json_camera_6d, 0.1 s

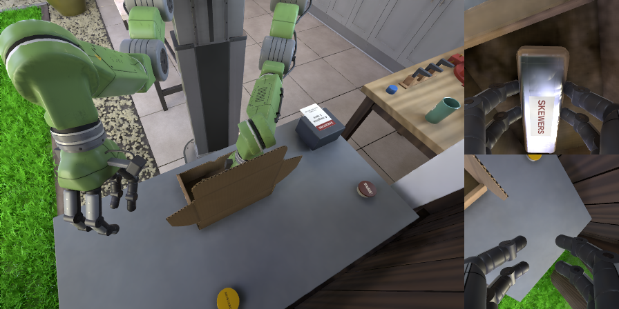R -216 108 388, -2 84 54, -20 53 -83, 34, tips 18 -25 147, 18 25 147, -18 25 147, -18 -25 147. L 6 90 685, -20 54 82, 13 84 -53, 47, tips 18 31 146, 18 -31 146, -18 -31 146, -18 31 146. Base. Camera 1449, 2 -53 -85
{"right": {"position": [-0.216, 0.108, 0.388], "rotation": [0.980, 0.123, -0.159, -0.200, 0.527, -0.826], "gripper": 0.034, "thumb": [0.018, -0.025, 0.147], "index": [0.018, 0.025, 0.147], "middle": [-0.018, 0.025, 0.147], "ring": [-0.018, -0.025, 0.147]}, "left": {"position": [0.006, 0.090, 0.685], "rotation": [0.972, 0.000, 0.234, 0.126, 0.840, -0.527], "gripper": 0.047, "thumb": [0.018, 0.031, 0.146], "index": [0.018, -0.031, 0.146], "middle": [-0.018, -0.031, 0.146], "ring": [-0.018, 0.031, 0.146]}, "base": [0.000, 0.000, 0.000]}

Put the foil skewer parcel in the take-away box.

{"right": {"position": [-0.216, 0.108, 0.388], "rotation": [0.980, 0.123, -0.158, -0.200, 0.526, -0.826], "gripper": 0.034, "thumb": [0.018, -0.026, 0.147], "index": [0.018, 0.025, 0.147], "middle": [-0.018, 0.025, 0.147], "ring": [-0.018, -0.025, 0.147]}, "left": {"position": [0.006, 0.090, 0.684], "rotation": [0.972, 0.000, 0.234, 0.127, 0.840, -0.527], "gripper": 0.032, "thumb": [0.018, 0.029, 0.146], "index": [0.018, -0.028, 0.146], "middle": [-0.018, -0.027, 0.146], "ring": [-0.018, 0.027, 0.146]}, "base": [0.000, 0.000, 0.000]}
